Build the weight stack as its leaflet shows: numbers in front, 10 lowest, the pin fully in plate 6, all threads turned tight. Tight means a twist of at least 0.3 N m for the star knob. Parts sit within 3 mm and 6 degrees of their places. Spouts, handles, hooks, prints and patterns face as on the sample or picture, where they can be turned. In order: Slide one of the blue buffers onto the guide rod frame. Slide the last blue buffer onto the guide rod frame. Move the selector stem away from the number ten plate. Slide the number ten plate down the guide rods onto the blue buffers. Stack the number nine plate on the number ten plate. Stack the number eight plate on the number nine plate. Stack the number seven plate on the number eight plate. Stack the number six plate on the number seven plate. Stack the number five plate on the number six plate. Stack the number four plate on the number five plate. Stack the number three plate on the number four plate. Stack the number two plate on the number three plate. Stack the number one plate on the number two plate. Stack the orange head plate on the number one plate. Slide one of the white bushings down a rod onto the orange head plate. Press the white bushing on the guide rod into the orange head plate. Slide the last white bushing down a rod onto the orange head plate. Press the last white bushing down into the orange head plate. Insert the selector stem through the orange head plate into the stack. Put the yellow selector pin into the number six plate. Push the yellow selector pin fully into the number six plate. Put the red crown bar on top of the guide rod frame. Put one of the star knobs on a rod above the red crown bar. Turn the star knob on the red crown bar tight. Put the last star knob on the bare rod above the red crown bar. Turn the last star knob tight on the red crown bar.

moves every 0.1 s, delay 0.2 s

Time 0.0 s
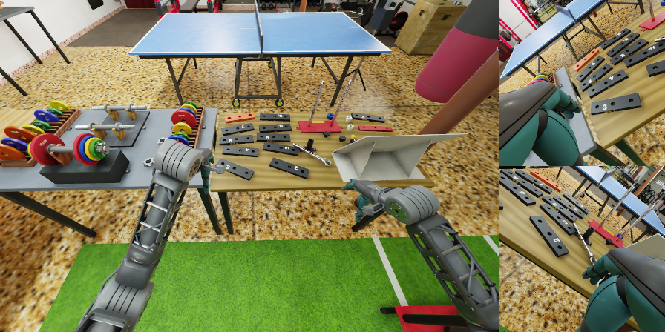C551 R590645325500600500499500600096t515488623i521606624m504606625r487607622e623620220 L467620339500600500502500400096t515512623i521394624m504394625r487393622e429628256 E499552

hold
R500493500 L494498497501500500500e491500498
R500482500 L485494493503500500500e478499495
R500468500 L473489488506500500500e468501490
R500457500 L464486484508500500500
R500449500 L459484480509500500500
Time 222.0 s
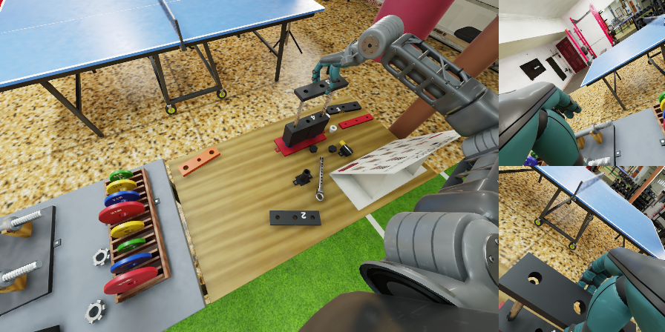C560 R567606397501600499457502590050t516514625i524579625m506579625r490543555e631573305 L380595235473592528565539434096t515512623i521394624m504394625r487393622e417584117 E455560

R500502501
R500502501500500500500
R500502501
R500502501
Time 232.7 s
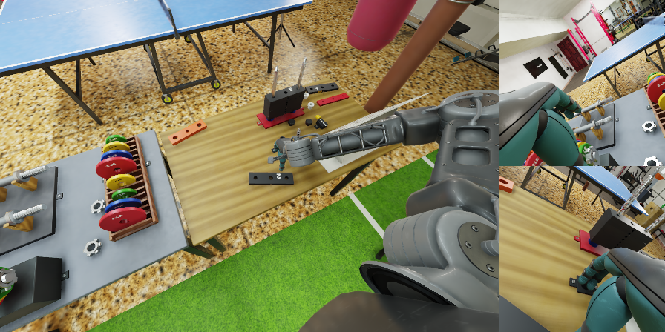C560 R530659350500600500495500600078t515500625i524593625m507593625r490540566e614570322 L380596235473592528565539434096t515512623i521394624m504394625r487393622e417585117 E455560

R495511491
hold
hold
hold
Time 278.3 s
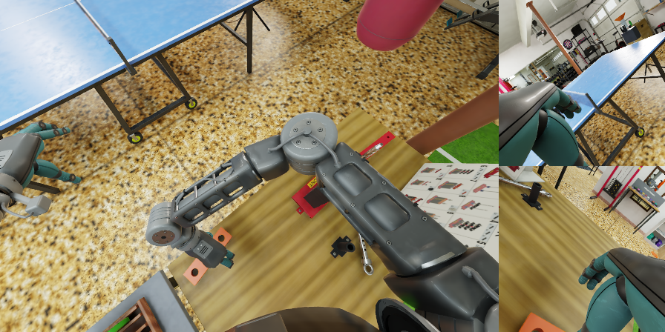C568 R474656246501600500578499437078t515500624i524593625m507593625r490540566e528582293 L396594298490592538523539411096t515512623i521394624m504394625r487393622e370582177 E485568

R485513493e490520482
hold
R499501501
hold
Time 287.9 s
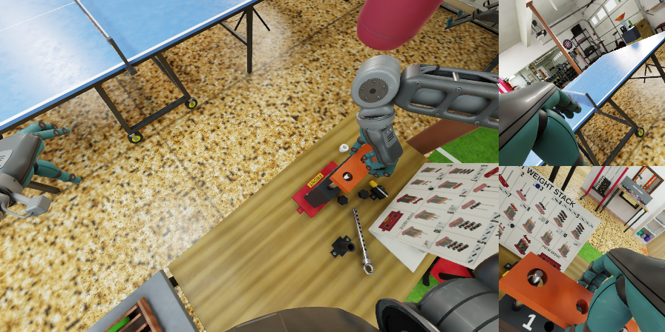C568 R576611301498600499565501424049t514515624i523579625m506580625r490543556e631546272 L396594297491592538523539411096t515512623i521394624m504394625r487393622e370583177 E485568

R500508501
R500523501
R500538500e496516509
R500543500e497518509
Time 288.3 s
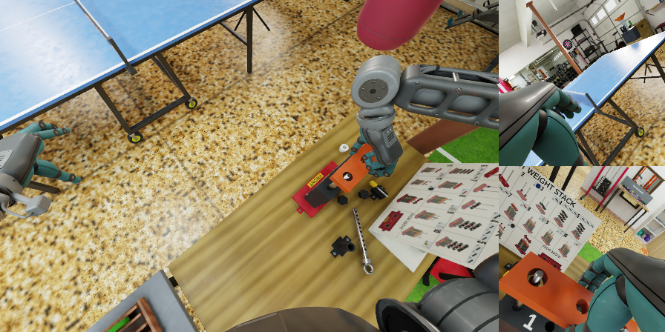C568 R577612301498600500565501424049t514515624i523579625m506580625r490543556e631546272 L396594297491592538523539411096t515512623i521394624m504394625r487393622e370583177 E485568

R501538500500501500500e498517507
R501527501e497515506
R501512501500500500500
hold
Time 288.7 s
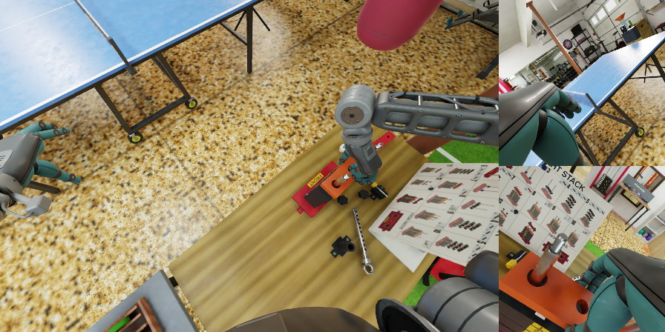C568 R577630301499600499564500423049t514515624i523579625m506580625r490543556e629553276 L396594297490592538523539411096t515512623i521394624m504394625r487393622e370583177 E485568

hold
hold
hold
R500496501
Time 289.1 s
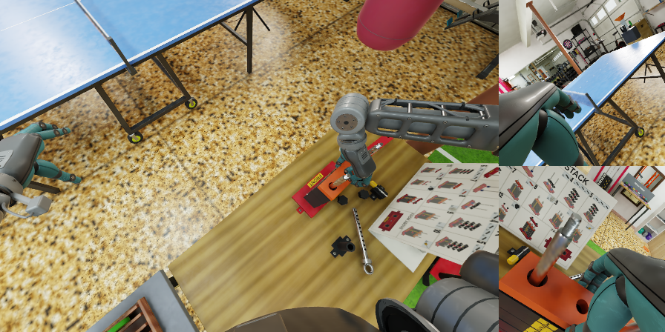C568 R577634301499600499564500423049t514515624i523579625m506580625r490543556e629555277 L396594297490592538523539411096t515512623i521394624m504394625r487393622e370583177 E485568

hold
R501497501500501500500
R501498501
R501500501500501500500
R500501501
R500501501
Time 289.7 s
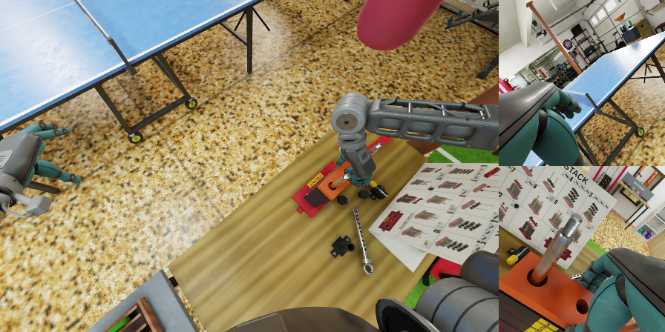C568 R577635301499600499564500423049t514515624i523579625m506580625r490543556e629555277 L396594297491592538523539411096t515512623i521394624m504394625r487393622e370583177 E485568

R500500501
hold
hold
R500496500
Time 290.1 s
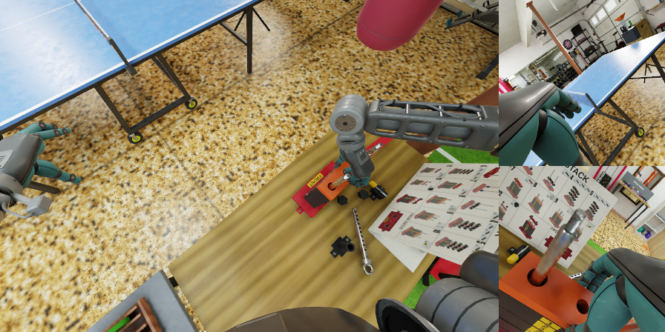C568 R577636301499600499563500423049t514515624i523579625m506580625r490543556e629556277 L396594297491592538523539411096t515512623i521394624m504394625r487393622e370583177 E485568

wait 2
R500497501
hold
R500500501t503532492i499484498m499483496
Rt501510499i500495500m500495499
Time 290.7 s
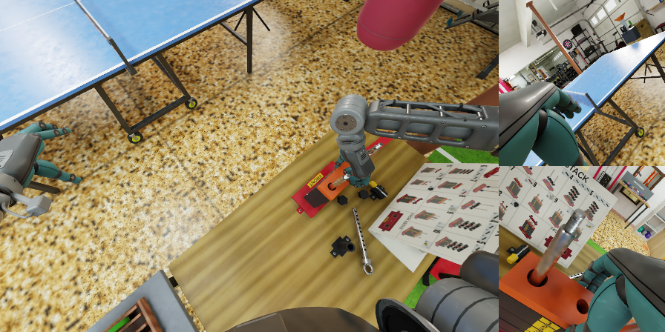C568 R577636301498600499563500423049t514515624i523579625m506580625r490543556e629556277 L396594297491592538523539411096t515512623i521394624m504394625r487393622e370583177 E485568

Rt500499500i500501500m500501500
Rt500497500i500503500m500503500
Rt500495500i500505500m500505500
Rt501491500i500509500m500508500r500498505
Rt501494500i500505500m500505500r500499505
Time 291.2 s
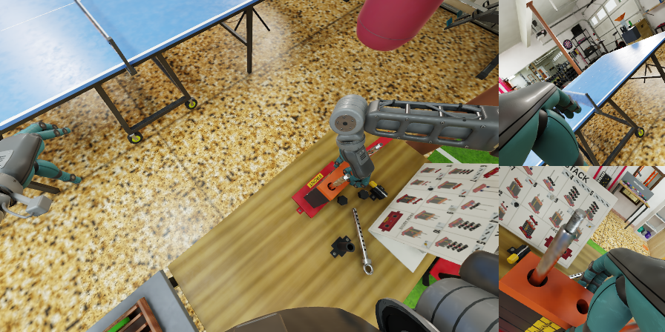C568 R577636301499600499563500423054t514512625i524582626m506582625r490543556e629556277 L396594298491592538523539411096t515512623i521394624m504394625r487393622e370583177 E485568

Rt501499500i500499500m500499500r500499505
Rr500499505
Rt500503500r500499505
hold
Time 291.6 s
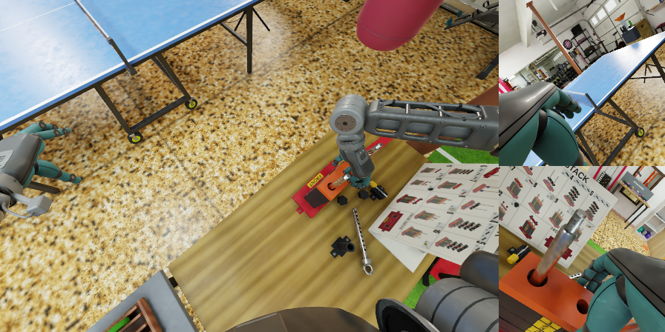C568 R577636301499600499563500423068t515506625i524588626m506588625r490541560e629556277 L396594298491592538523539411096t515512623i521394624m504394625r487393622e370583177 E485568

hold
R500498500t500495500i500505500m500505500r500500501
R500488500
R501477500
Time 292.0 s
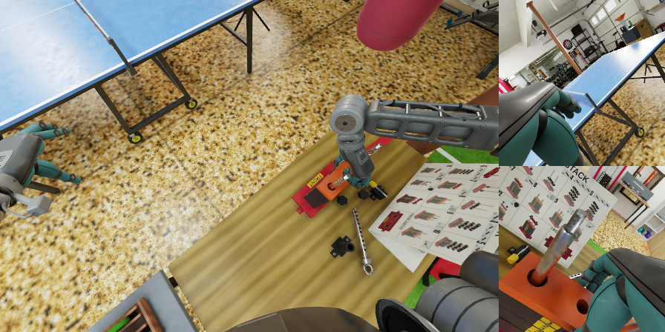C568 R577636301499600499563500423062t515508625i524585626m506585625r490540566e629556277 L396594298491592538523539411096t515512623i521394624m504394625r487393622e370583177 E485568

R501472501
R500475500
R500485500
hold
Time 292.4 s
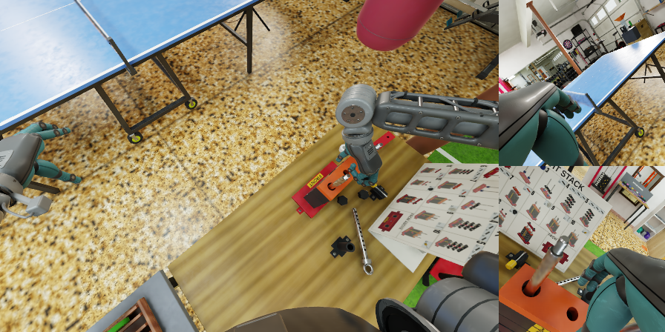C568 R577627301498600499563500423071t515503625i524590626m506590625r490540566e630555275 L396594298491592538523539411096t515512623i521394624m504394625r487393622e370583177 E485568

R500499500
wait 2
Rt500498500i499503500m500494498
Rt500493500i496508500m499473489
Rt500488499i493513499m499460471
